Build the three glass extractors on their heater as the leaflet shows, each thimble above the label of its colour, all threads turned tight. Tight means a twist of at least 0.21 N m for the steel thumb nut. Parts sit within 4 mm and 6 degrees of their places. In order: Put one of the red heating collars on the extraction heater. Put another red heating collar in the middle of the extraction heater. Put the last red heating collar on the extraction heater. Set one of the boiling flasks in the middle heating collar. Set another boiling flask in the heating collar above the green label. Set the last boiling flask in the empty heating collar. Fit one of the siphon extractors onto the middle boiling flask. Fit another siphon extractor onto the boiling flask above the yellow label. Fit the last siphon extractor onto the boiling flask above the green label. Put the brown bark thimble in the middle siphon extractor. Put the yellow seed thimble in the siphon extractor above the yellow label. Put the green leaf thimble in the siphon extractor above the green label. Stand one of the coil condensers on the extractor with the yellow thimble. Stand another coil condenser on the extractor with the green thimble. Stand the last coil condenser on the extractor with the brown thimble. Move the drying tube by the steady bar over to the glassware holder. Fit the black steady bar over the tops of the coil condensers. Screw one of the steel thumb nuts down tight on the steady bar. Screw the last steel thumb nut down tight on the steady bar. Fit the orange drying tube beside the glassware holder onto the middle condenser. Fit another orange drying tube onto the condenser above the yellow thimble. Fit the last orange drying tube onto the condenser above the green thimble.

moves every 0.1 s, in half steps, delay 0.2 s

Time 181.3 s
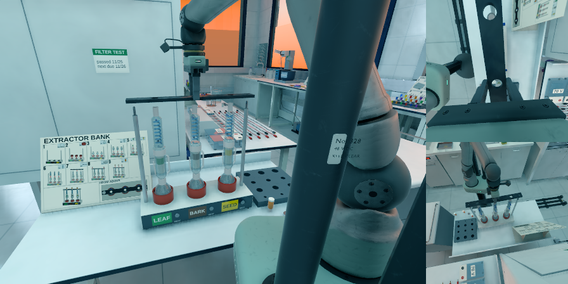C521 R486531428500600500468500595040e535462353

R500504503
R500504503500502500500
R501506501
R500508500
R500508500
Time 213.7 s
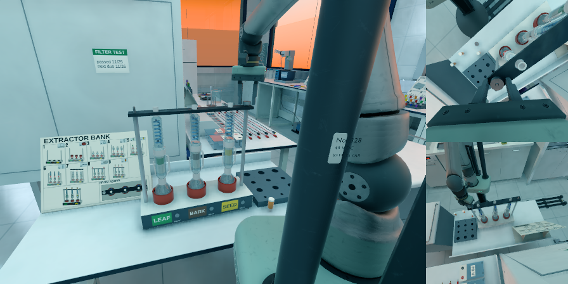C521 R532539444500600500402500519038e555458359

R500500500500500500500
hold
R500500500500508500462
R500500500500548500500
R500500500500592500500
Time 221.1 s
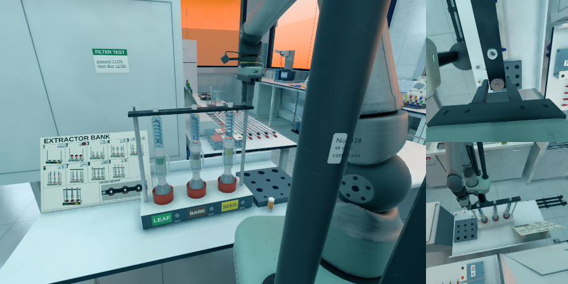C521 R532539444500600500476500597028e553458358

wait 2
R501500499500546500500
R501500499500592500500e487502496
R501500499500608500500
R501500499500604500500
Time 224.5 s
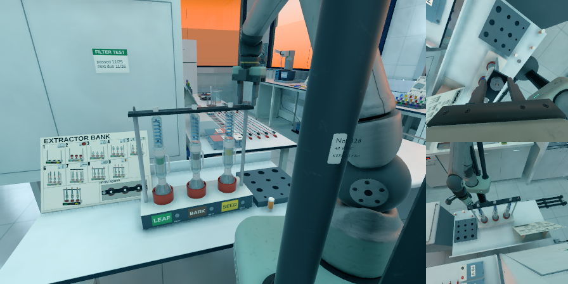C521 R532539444500600500579500439053e544460356

hold
R503472497500498500500
R508446492501496499500
R518442479504490499500
R525454466506482497500
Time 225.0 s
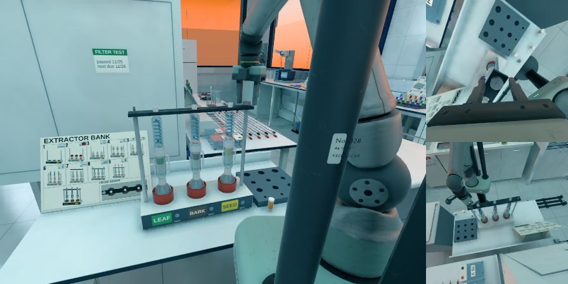C521 R532535443500600500580500439053e546459354

R540480452508472494500
R548508441510466493500
R550540439508462494500
R547566445506460497500
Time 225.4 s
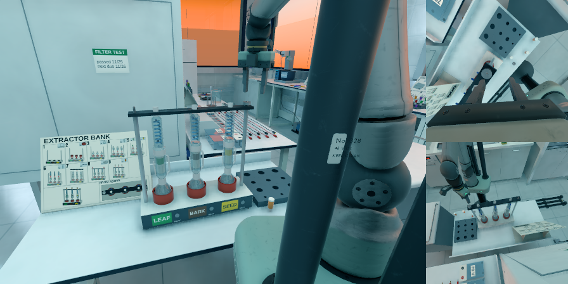C521 R540528434503600506589501454053e564454343

R537588455504462499500
R530604465500466500500
R523614475497470500500
R517618483494474500500
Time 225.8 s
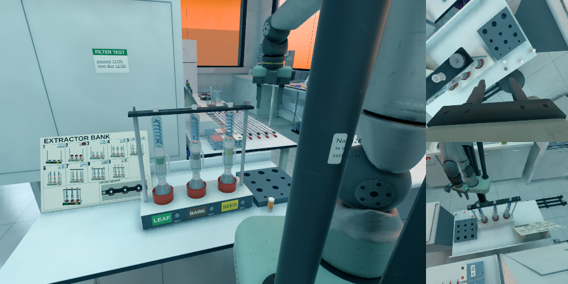C521 R548541424502599511598500478053e576453337

R514618489494476500500
R511618492494476500500
R511618492494476500500e394528578
R513618490494472500500
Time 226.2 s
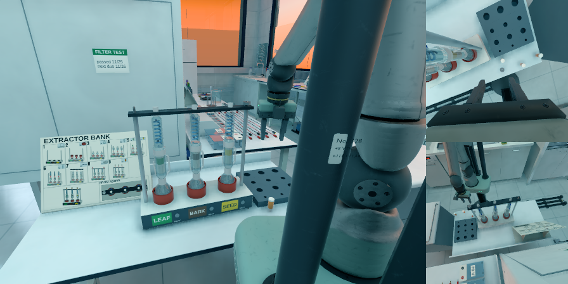C521 R552567420500600508600500499053e563454344

R511618486493468499500
R513618482496464499500
R511614477497458500500
R513606473497456500500
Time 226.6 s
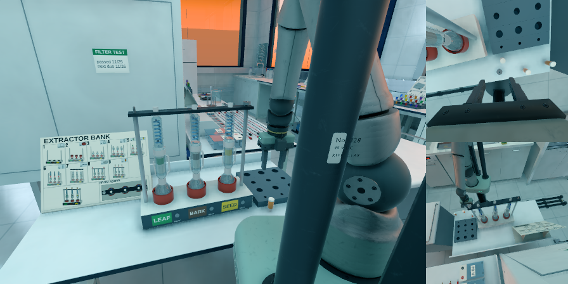C521 R555597417500600502597500524053e544465370

R511590472499458499500
R510570473500462500500
R506546480500472500500
R503526489500484500500
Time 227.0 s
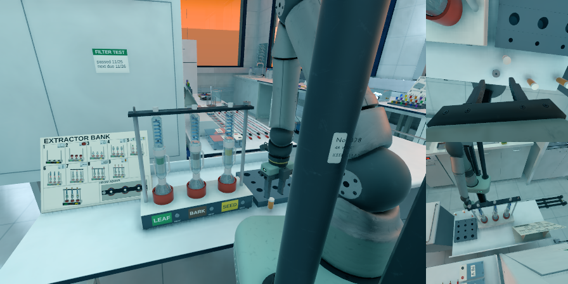C521 R558618412500600500587500550053e549472386

R500510494501492501500
hold
R500500500
hold
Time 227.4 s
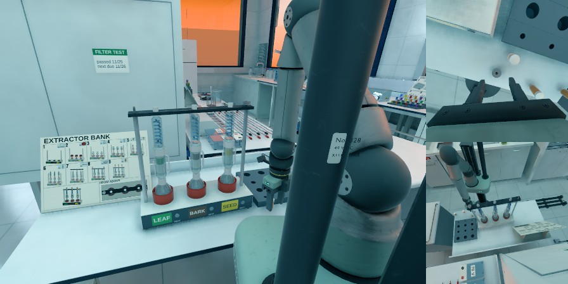C521 R559625408500600500578500562053e557477394

hold
hold
hold
R500528500
R499558499
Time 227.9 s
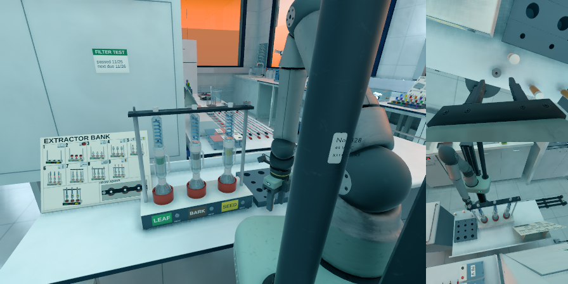C521 R559625408500600500578500562053e558477394

R500568500
R499560499
R499544499500500500500
R500530500
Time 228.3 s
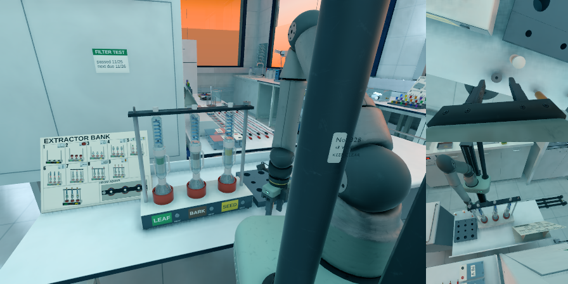C521 R559635408500600500578500562053e564486404

R500514500
R500504500
hold
hold
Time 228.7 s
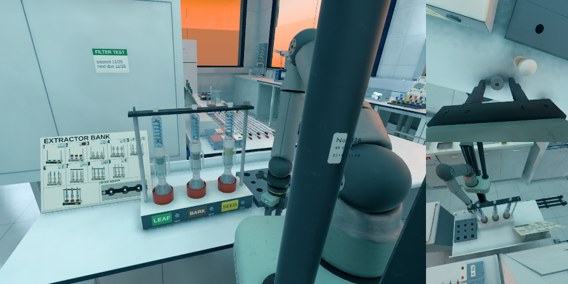C521 R558642408500600500578500562053e567493410

R500500500500500500460
R500500500500500500460
R500500500500500500460
R500500500500500500472
R500496500
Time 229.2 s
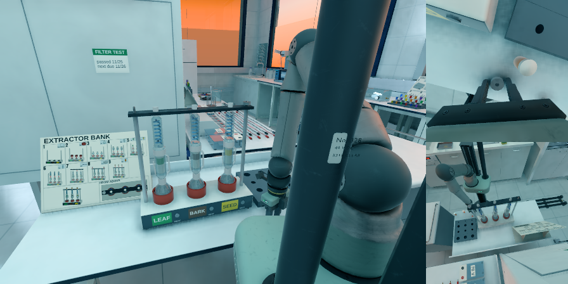C521 R558642408500600500578500562029e567493410

R500478500
R496454499500498500500
R482426496500492500500
R463406494500484500500
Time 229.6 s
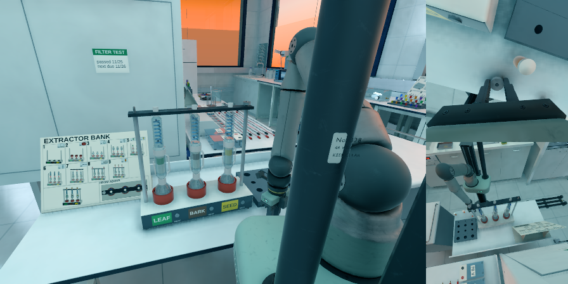C521 R558640408500600500578500562029e566491408

R443398491500478500500
R432400489499474499500e412428367
R428400487499472499500e441438367
R429402486499472499500
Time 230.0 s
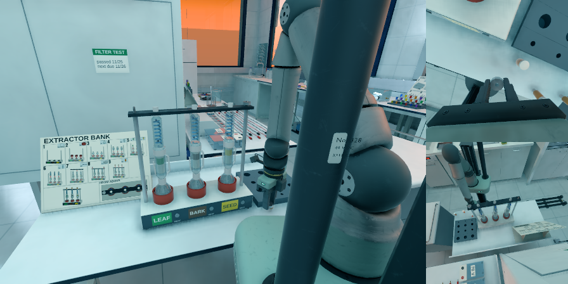C521 R551621407499600501571500570029e550474388

R428402487500470500500
R428402490500470500500
R428400490500470500500
R426400491500470500500
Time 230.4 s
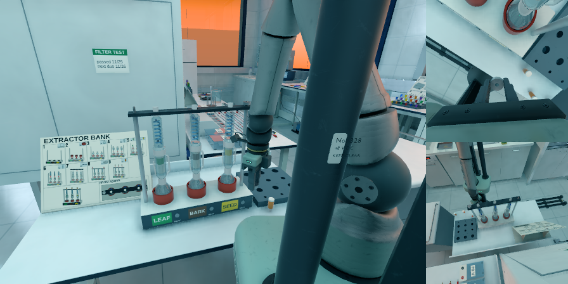C521 R535599404499600500554500584029e544461360

R425402493499468499500
R424404497499466499500
R421404500500464500500
R422404501500462500500
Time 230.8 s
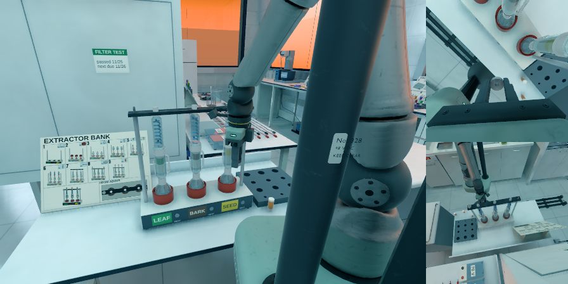C521 R519577402500600500533500594029e553455346

R421406503500460500500
R417408507500458500500
R414412510500456500500
R411416513499452501500
